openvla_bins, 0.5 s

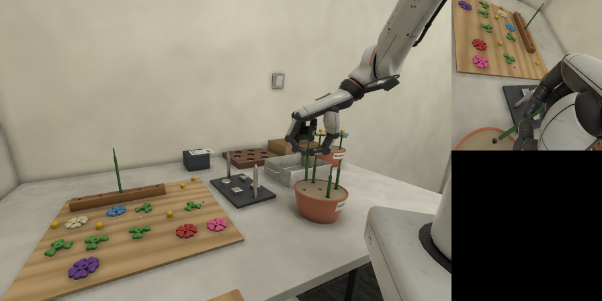R 232 15 595, -7 95 30, -96 -14 23, 0, tips 24 53 154, 26 78 156, 9 63 92, -14 60 82, -31 59 74. Base. Camera 365, -1 -96 -27

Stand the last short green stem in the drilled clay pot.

128 151 134 131 126 132 0 128 128 128 128 128 128 128 128 128 128 128 128 128 128 128 128 128 128
